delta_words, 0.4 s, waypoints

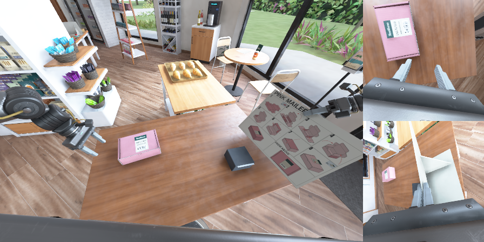R 597 397 416, -59 73 35, 81 50 31, 3. L -391 502 297, 34 94 -3, -7 0 -100, 60. Base. Camera 734, 0 73 68, 100 0 0

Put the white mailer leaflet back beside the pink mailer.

R left 154 up 52 near 23 ccw 19 tipleft 1 close 2 L right 0 B500500500
